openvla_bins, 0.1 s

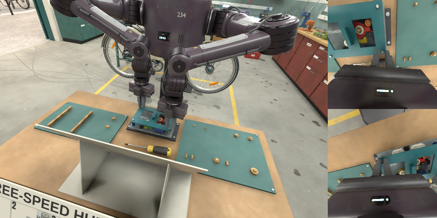R -110 -22 789, -8 79 61, 91 31 -28, 8. L 26 70 676, -8 79 61, 90 32 -29, 16. Base. Camera 548, 8 -79 -61

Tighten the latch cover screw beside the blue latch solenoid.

128 128 128 128 128 128 12 128 129 129 128 128 128 37 128 128 128
